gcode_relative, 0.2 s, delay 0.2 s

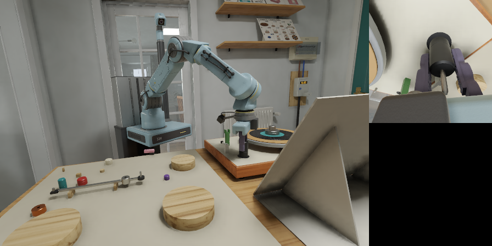R 678 -15 89, 0 0 -100, 29 -96 0, 29. Base. Camera 967 -549 287, -73 65 -19, 67 74 -5

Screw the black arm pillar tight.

G91 G1 X5.5 Y-2.5 Z-0.1 A0.0 B0.0 C-25.0 S21.0
